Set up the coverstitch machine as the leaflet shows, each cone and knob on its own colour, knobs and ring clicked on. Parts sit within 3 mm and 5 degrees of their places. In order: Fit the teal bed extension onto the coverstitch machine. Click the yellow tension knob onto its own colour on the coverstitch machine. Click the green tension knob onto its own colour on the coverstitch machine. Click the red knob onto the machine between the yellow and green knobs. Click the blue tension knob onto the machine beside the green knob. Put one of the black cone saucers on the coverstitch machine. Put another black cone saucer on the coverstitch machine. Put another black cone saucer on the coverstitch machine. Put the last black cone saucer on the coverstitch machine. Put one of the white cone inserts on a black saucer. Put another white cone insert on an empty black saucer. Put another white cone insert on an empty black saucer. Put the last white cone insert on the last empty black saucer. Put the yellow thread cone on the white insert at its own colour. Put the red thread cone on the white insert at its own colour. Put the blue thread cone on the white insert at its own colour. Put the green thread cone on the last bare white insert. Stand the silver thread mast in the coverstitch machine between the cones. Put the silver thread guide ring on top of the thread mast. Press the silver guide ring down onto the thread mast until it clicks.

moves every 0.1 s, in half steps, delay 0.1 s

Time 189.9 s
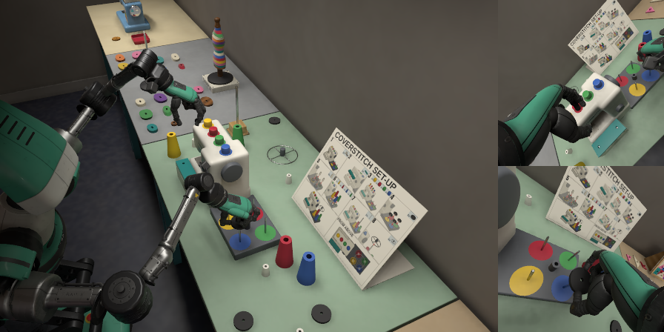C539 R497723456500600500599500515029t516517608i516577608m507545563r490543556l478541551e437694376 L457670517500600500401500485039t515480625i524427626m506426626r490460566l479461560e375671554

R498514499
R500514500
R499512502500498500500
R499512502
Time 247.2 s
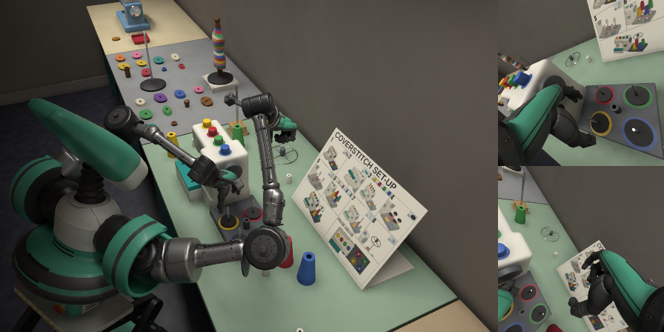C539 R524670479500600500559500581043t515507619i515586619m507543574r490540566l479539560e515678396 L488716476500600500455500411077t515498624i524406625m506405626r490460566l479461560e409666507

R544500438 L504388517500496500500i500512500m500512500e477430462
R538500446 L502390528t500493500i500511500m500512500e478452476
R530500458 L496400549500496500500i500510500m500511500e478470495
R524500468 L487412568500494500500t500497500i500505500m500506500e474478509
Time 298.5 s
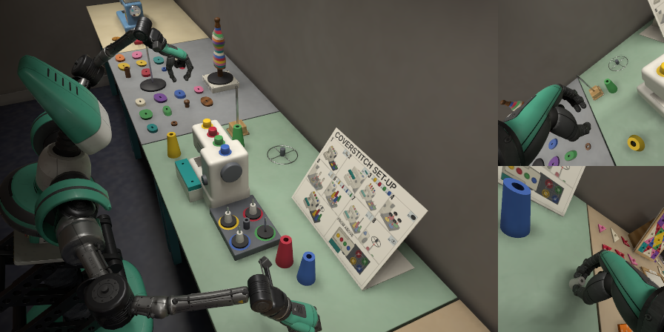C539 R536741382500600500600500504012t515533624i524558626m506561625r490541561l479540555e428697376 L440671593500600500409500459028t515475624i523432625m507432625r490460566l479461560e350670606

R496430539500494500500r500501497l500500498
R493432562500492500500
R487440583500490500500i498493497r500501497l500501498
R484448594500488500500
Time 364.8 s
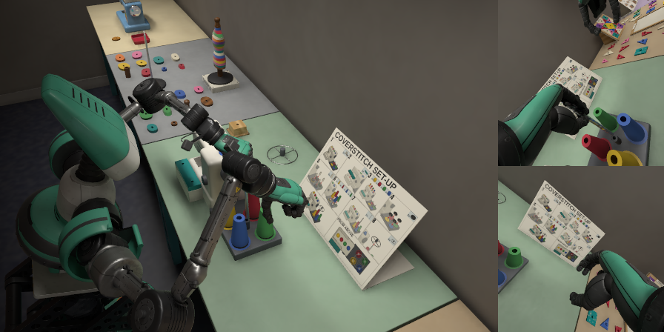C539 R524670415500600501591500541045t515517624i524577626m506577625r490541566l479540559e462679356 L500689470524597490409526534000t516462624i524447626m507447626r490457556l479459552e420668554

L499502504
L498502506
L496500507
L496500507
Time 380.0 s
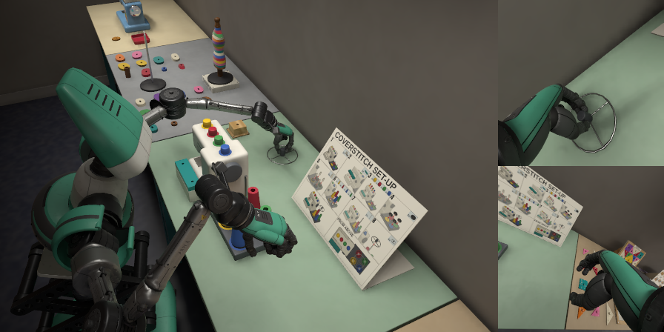C539 R514670389500600500599500516045t515517624i524577626m506577625r490541566l479540559e440679349 L539743576500600500409500458015t515470624i524441626m506440625r490459565l479461559e432692581

Li498509497m500508497r500500497
Ll500500498
Lr499500497l500500498
hold
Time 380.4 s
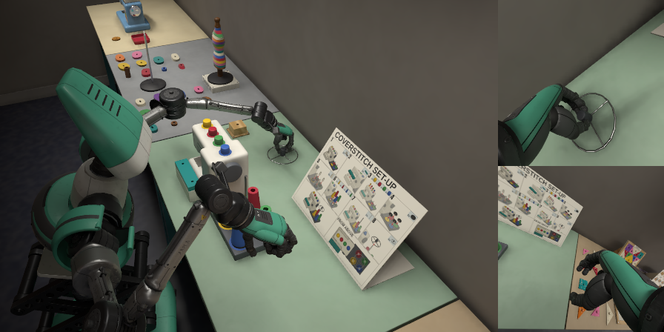C539 R514670389500600500599500516045t515517624i524577626m506577625r490541566l479540559e440679349 L539743576500600500409500458013t515469624i524441625m506441625r491459561l479460556e432692581

L500496500t501483495r500500497l500499498
L500478500
L498454499
L496432489r500499498l500499498
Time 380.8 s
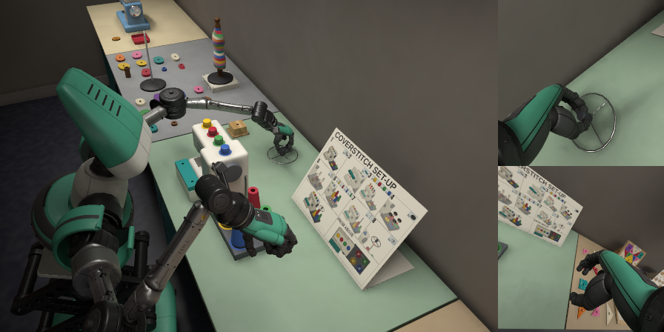C539 R514670389500600500599500516045t515517624i524577626m506577625r490541566l479540559e440679349 L539742576500600500409500458013t515469624i524441625m506441625r490460559l479459554e432692581

L492420478
L487414460500502500500e501462496
L484408445r499499499l500500499
L480410431500504500500
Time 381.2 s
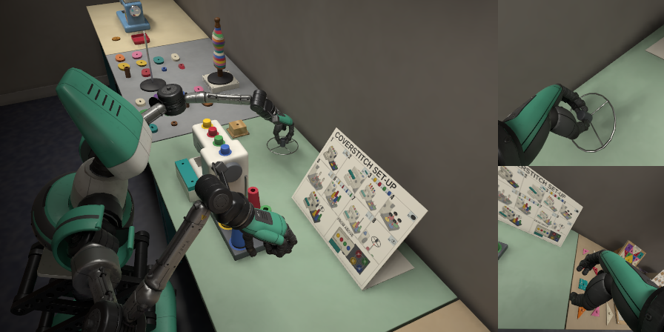C539 R514670389500600500599500516045t515517624i524577626m506577625r490541566l479540559e440679349 L538729573501600500409500458013t515469624i524441625m506441625r490459557l478458552e432687581

L477416425
L476420420499504502500
L474424416
L476424414e515464479
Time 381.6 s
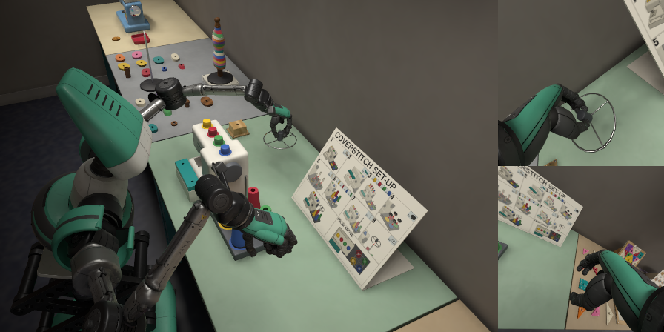C539 R514670389500600500599500516045t515517624i524577626m506577625r490541566l479540559e440679349 L534712559501600500408501460013t515469624i524441625m506441625r490458556l478458551e432680579

L474426413500504500500e516456472
L474428413
L474432410502504501500
L474434410
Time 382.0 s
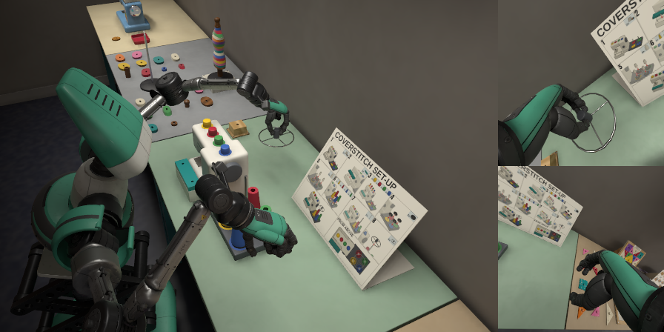C539 R514670389500600500599500516045t515517624i524577626m506577625r490541566l479540559e440679349 L528695539501600500407501462013t515469624i524441625m506441625r490458556l478458551e435672574

L474436407499504502500
L470442405e519464456
L467450402500504500500e516462453
L464460399500504500500e516462450
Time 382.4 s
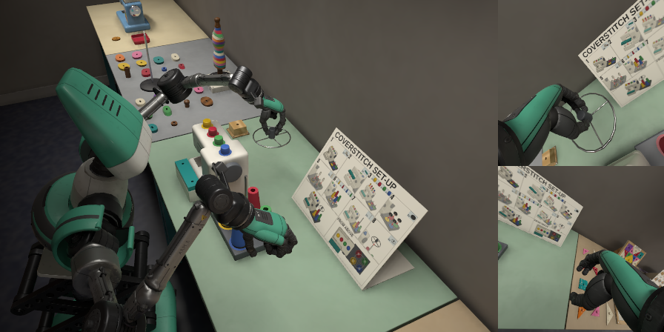C539 R514670389500600500599500516045t515517624i524577626m506577625r490541566l479540559e440679349 L523682521500600500407500464013t515469624i524441625m506441625r490458556l478458551e440665566

L461468397500504500500
L457476396500504500500
L455482395500504500500
L457486399499504502500
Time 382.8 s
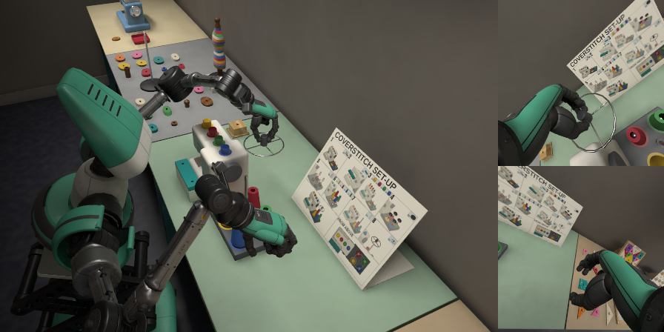C539 R514670389500600500599500516045t515517624i524577626m506577625r490541566l479540559e440679349 L515676500500600501406500467013t515469624i524441625m506441625r490458556l478458551e443658556

L459488403499504502500e509476445
L464490415500504500500e506478450
L468494429500504500500e505482457
L475496445
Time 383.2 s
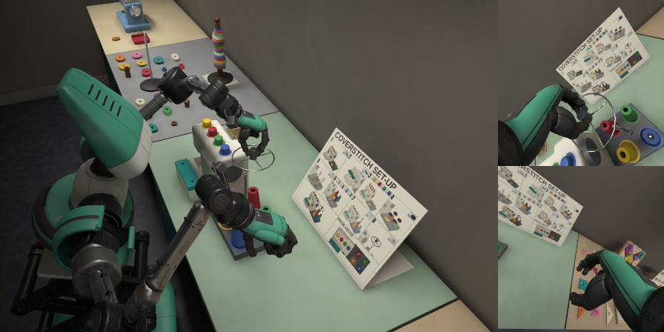C539 R514670389500600500599500516045t515517624i524577626m506577625r490541566l479540559e440679349 L507674482500600500405500469013t515469624i524441625m506441625r490458556l478458551e445654545

L481496460
L490498478
L496498492
hold
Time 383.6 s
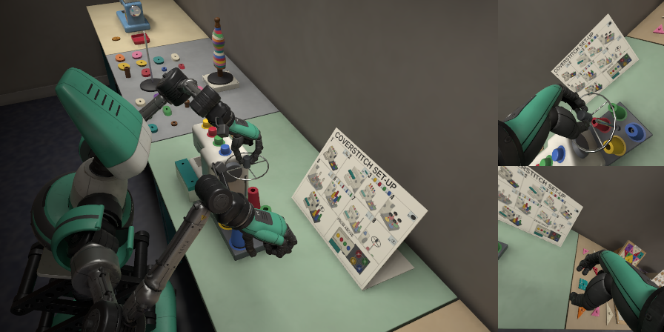C539 R514670389500600500599500516045t515517624i524577626m506577625r490541566l479540559e440679349 L503673471500600500405500470013t515469624i524441625m506441625r490458556l478458551e446652539

hold
L498506499
L498512496
L497516495
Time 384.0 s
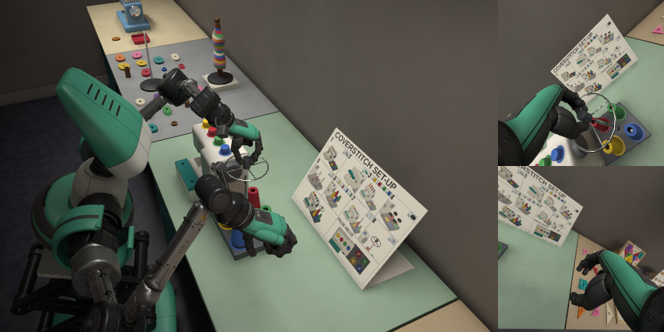C539 R514670389500600500599500516045t515517624i524577626m506577625r490541566l479540559e440679349 L503674471500600500404500470013t515469624i524441625m506441625r490458556l478458551e446652539

L497518495
L497522497
L500526500
L500522500
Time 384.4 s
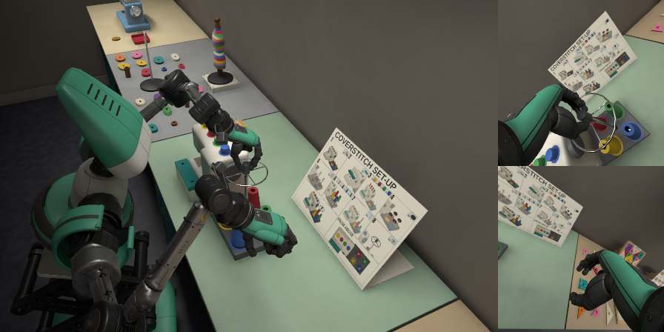C539 R514670389500600500599500516045t515517624i524577626m506577625r490541566l479540559e440679349 L502678470500600500404500470013t515469624i524441625m506440625r490458556l478458551e447654539

L500516500
L499510502
L499508502
L500506500
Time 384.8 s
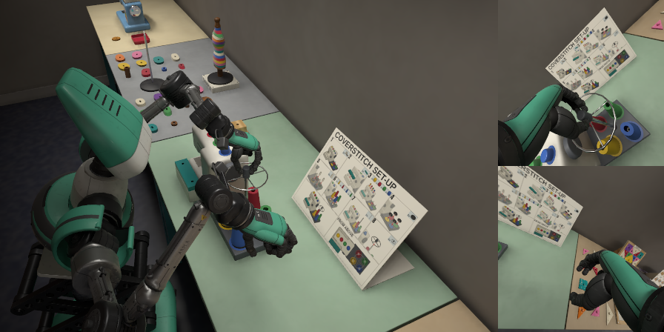C539 R514670389500600500599500516045t515517624i524577626m506577625r490541566l479540559e440679349 L502681470500600500404500470013t515469624i524441625m506440625r490458556l478458551e448655541

L500502500
hold
hold
L497506500t500491498i499505499m500505498
L498512499t501500500i500501500m500501500
